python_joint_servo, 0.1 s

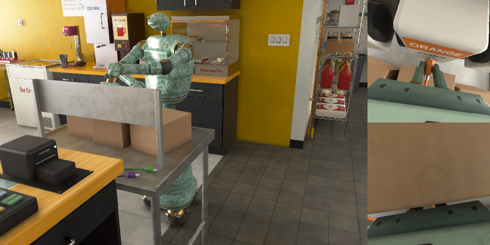R joints 71 -10 -108 72 81 -76 -88, 391 137 68, 23 13 -96, 41 -91 -2, 23. L joints 80 27 -75 59 74 -87 -97, 683 279 265, 51 22 -83, 39 -92 0, 23. Torso joints 493. Base. Camera 1542 1886 750, -63 -70 -33, -74 67 -2
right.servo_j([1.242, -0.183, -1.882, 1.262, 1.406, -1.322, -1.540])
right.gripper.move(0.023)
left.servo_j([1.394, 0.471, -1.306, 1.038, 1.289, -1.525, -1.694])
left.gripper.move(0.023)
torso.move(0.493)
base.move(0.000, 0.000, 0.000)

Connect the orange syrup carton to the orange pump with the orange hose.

right.servo_j([1.228, -0.211, -1.871, 1.174, 1.385, -1.283, -1.605])
right.gripper.move(0.000)
left.servo_j([1.400, 0.422, -1.306, 0.914, 1.242, -1.442, -1.778])
left.gripper.move(0.000)
